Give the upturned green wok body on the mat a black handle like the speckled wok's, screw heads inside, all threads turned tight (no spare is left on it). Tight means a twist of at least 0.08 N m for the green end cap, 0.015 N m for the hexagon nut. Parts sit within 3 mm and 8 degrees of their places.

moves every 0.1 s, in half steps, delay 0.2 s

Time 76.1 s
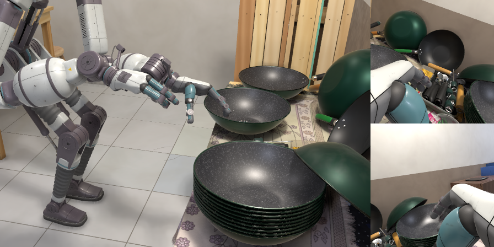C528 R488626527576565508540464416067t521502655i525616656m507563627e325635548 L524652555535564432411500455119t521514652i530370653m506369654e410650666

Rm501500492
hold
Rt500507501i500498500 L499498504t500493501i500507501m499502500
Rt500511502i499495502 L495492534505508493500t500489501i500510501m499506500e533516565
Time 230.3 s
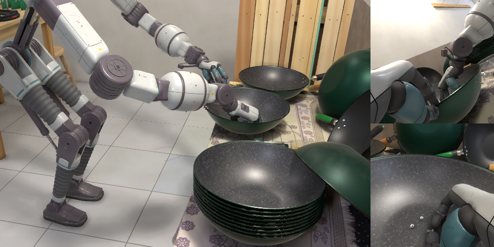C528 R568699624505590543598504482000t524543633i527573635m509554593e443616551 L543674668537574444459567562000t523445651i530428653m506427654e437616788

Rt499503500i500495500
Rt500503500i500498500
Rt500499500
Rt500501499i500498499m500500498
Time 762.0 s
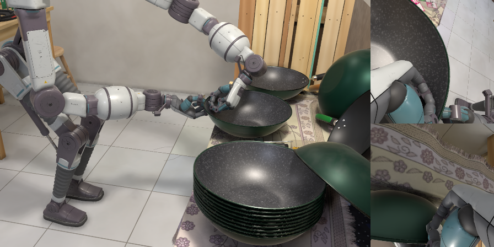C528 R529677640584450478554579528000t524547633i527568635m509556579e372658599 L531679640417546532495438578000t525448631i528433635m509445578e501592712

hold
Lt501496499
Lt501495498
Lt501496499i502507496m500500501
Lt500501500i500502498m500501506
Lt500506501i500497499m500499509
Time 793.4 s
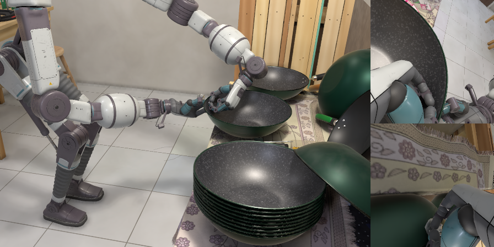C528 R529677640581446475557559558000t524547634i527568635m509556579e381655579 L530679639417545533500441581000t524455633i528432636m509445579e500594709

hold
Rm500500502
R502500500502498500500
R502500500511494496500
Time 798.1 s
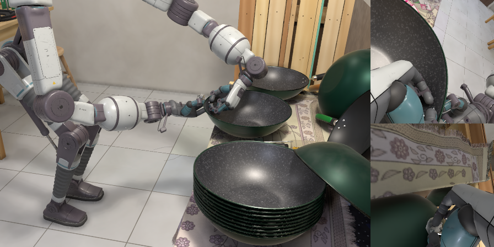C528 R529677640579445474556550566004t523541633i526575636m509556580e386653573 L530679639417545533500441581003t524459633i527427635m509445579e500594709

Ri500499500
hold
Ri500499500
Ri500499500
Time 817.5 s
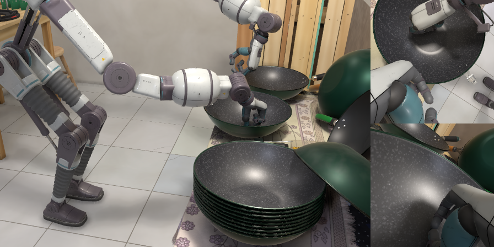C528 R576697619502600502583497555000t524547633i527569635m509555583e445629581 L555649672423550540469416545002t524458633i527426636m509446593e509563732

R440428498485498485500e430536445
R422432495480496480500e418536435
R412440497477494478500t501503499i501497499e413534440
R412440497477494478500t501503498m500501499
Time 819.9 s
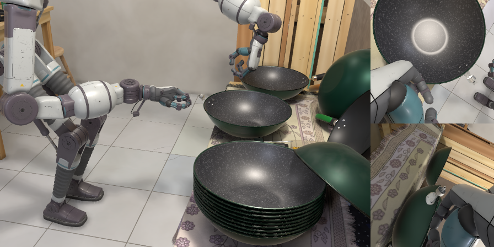C528 R506677623579508440561495579000t524547633i528569635m509555580e356653570 L554650669423551540467416544002t524458633i527426636m509446593e509564730

R524536540472494473500 L472530430507498493500
R541520553472494473500 L472530432507498493500e504508458
R553510561473494475500 L473534434507496493500e504508456
R555506562473494475500t500502499i500497498m500499501 L475540438505496493500e500512459
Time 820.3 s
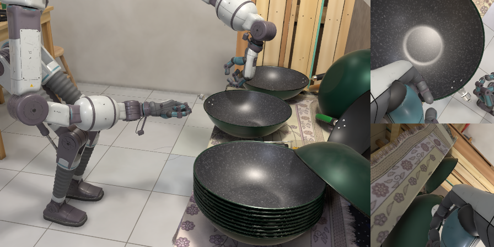C528 R510685631581479445557500582000t524547633i528569635m509556579e371654573 L548656654425553541462416539002t524458633i527426636m509446593e510567722

R553502551475494476500m500499503 L476552452503498495500
R547498533478496482500m500499504e580492521 L479564467
R539496521485496489500i500498499e559492509 L478570482500500498500
R527494513m500500503e534496507 L476570493
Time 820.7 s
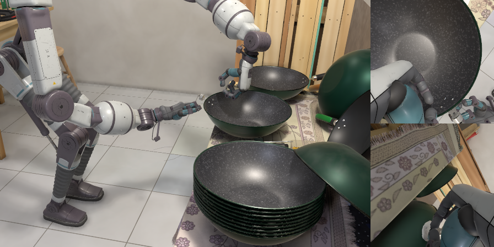C528 R522685644576452455554507584000t524547633i527569635m509555581e390654580 L542668641427554541458416535002t524458633i527426636m509446593e509572713

R512496510 L480550500
hold
hold
R500502498 L500500500
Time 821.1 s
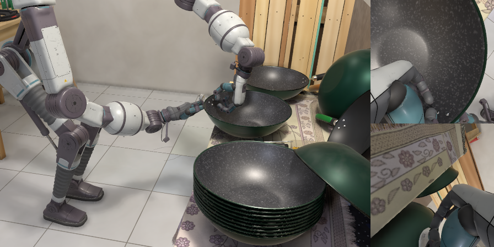C528 R526684646575450457553507584000t524547633i527569635m509555584e395654581 L538679640427555541457417535002t524458633i527426636m509446593e507577712

hold
R505500497
R509496494 L498500502
R513494491 L496502503
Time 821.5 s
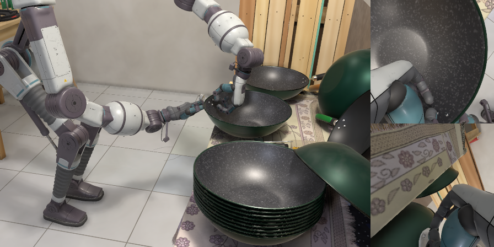C528 R526684646575450457553508584000t524547633i527569635m509555584e395653581 L538679640427555541457417535002t524458633i527426636m509446593e507577712

R513494491 L496502503
R515494491 L496502503
R515496491 L496502503
R513496491 L496502503
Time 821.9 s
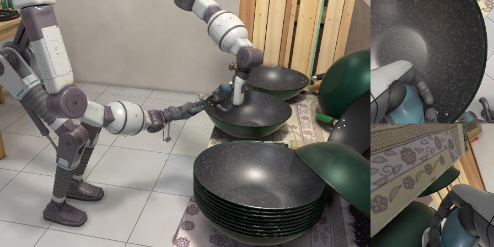C528 R529683644575450457553508585000t524547633i527569635m509555584e396653580 L537679641427555541457417535002t524458633i527426636m509446593e507578713

R509494494 L496502503
R505494497
R504496499 L498502500
R504498497 L496504503
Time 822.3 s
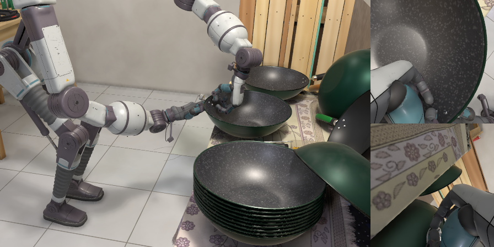C528 R531682643575450457553508584000t524547633i527569635m509555584e397652579 L537680642427555541457417535002t524458633i527426636m509446593e507578714

R504498497
R504498497 L496502503
L496502501
R502500500
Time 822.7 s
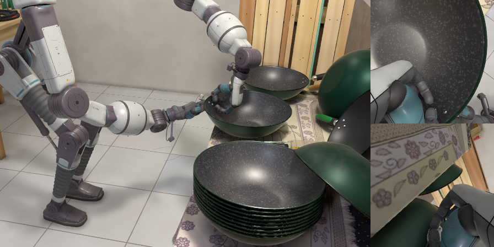C528 R532681642575450457553508584000t524547633i527569635m509555584e398652579 L536680642427555541457417535002t524458633i527426636m509446593e507578714

hold
hold
hold
hold
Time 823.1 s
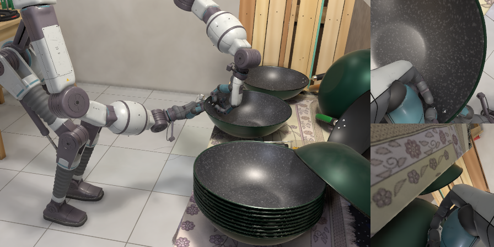C528 R532681642575450457553508584000t524547633i527569635m509555584e398652579 L536680642427555541457417535002t524458633i527426636m509446593e507578714

R500498500 L498502500
L496502503
R498498500 L496504503
L496504503
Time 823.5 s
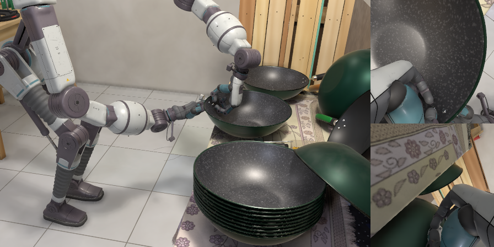C528 R532681642575450457553508585000t524547633i527569635m509555584e398652579 L535681642427555541457417535002t524458633i527426636m509446593e507578715

R500500500
hold
hold
hold
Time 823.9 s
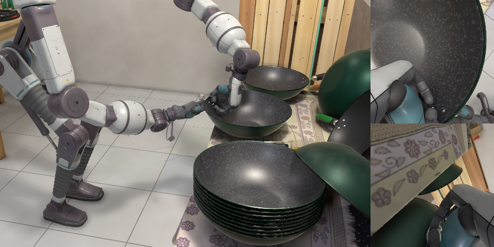C528 R532681642575450457553508584000t524547633i527569635m509555584e398652579 L535681643427555541457417535002t524458633i527426636m509446593e507578715

Lt500496500i500504500
Lt500495500i500505500
Lt500495500i501505500
Lt500496500i501505500
Lt500501500i500502500
Lt500500499i500502499m500500499
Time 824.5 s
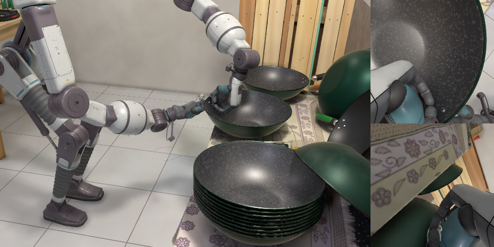C528 R532681642575450457553508584000t524547633i527569635m509555584e398652579 L535681643427555541457417535000t524453633i527430636m509446593e507578715

Lt500498498i500503498m500501496
Lt501497498
Lt501496498i501503498m500500496
Lm500500496
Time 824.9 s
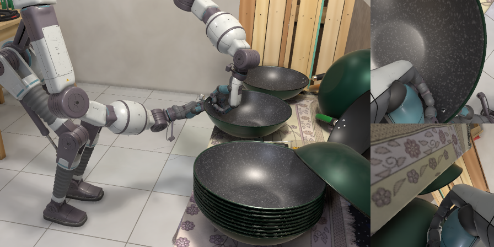C528 R532681642575450457553508584000t524547633i527569635m509555584e398652579 L535681643427555541457417535000t524454633i527432635m509446591e507578715

Lm500500496
Li500503499m500500496
hold
Lm500500497
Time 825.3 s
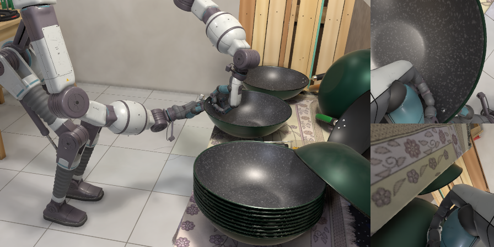C528 R532681642575450457553508584000t524547633i527569635m509555584e398652579 L535681643427555541457417535000t524454633i528432635m509446585e507578715

hold
Lm500499497
hold
hold
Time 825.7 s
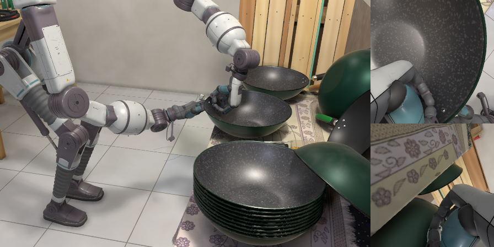C528 R532681642575450457553508584000t524547633i527569635m509555584e398652579 L535681643427555541457417535000t524454633i527432635m509446582e507578715

Lt500498499i500501499
Lt501500500i500501500m500501501
Lt500501500i500499500
hold
Lt500502500i500498500
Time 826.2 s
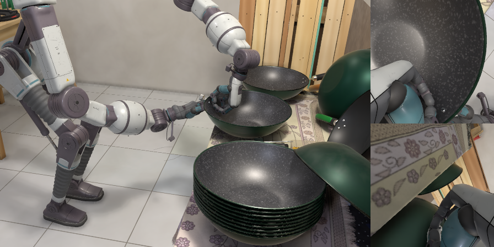C528 R532681642575450457553508584000t524547633i527569635m509555584e398652579 L535681643427555541457417535000t524454633i527432635m509446581e507578715

Lt500502500
Lt500503500i499496500m500500501
Lt500501500m500500506
Lm500500508
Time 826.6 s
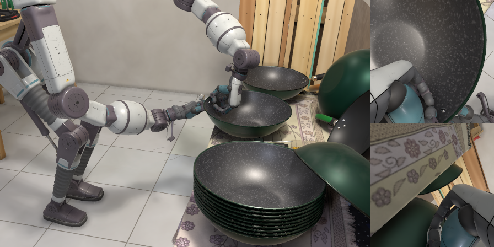C528 R532681642575450457553508584000t524547633i527569635m509555584e398652579 L535681643427555541457417535000t524456633i527430635m509446582e507578715

Lm500500508
Lm500499505
L500500498m500500503
Lm500499502
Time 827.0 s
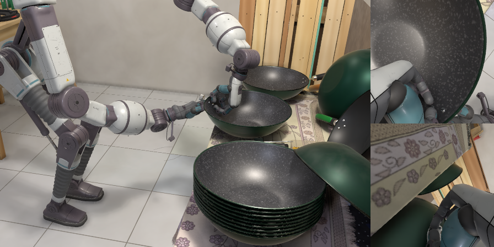C528 R532681642575450457553508584000t524547633i527569635m509555584e398652579 L535681643427555541457417535000t524457633i527427636m509446590e507578715

hold
hold
L502498500t500497500i500503500
Lt500495500i501505500
